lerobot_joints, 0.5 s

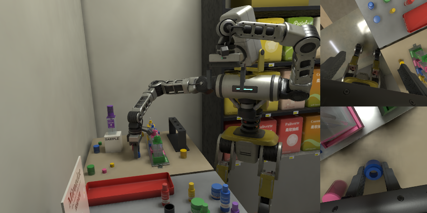R joints 20 86 -41 96 -97 69 75, 346 -495 837, 1 0 -100, 91 42 0, 34. L joints 138 6 -106 70 138 -98 61, 404 -10 1237, 0 0 -100, 0 -100 0, 110. Torso joints 422. Base. Camera 1290 244 1395, -83 -51 -24, -51 86 -5
{"right_j1.pos": 19.8, "right_j2.pos": 85.7, "right_j3.pos": -40.8, "right_j4.pos": 95.9, "right_j5.pos": -96.8, "right_j6.pos": 69.4, "right_j7.pos": 74.7, "right_grip.pos": 31, "left_j1.pos": 137.6, "left_j2.pos": 5.6, "left_j3.pos": -106.2, "left_j4.pos": 70.5, "left_j5.pos": 137.7, "left_j6.pos": -97.7, "left_j7.pos": 61.2, "left_grip.pos": 100, "t1.pos": 422.2, "forward.pos": 0.0, "left.pos": 0.0, "turn_left.pos": 0.0}

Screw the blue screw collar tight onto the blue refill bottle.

{"right_j1.pos": 21.7, "right_j2.pos": 98.4, "right_j3.pos": -39.2, "right_j4.pos": 103.6, "right_j5.pos": -86.5, "right_j6.pos": 71.0, "right_j7.pos": 58.4, "right_grip.pos": 23, "left_j1.pos": 137.6, "left_j2.pos": 5.6, "left_j3.pos": -106.2, "left_j4.pos": 70.5, "left_j5.pos": 137.7, "left_j6.pos": -97.7, "left_j7.pos": 61.2, "left_grip.pos": 100, "t1.pos": 422.2, "forward.pos": 0.0, "left.pos": 0.0, "turn_left.pos": 0.0}
